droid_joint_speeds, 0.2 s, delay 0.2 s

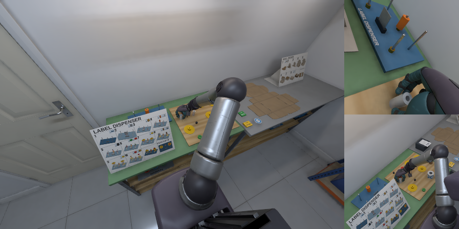R joints 47 53 21 90 36 32 -102, 562 -177 37, 0 0 -100, 79 61 0, 25, tips 15 27 124, 24 67 125, 6 68 125, -10 40 66, -21 39 60. Torso joints 699. Base. Camera 16 122 763, 62 -25 -75, -37 -93 0

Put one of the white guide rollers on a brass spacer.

[0.00, 0.00, 0.00, 0.00, 0.00, 0.00, 0.00, 0.81, -0.001, 0.021, -0.001, 0.000, -0.024, -0.001, 0.000, -0.027, 0.002, 0.000, 0.000, 0.000, 0.000, 0.000, 0.000, 0.000, 0.000, 0.000, 0.00]
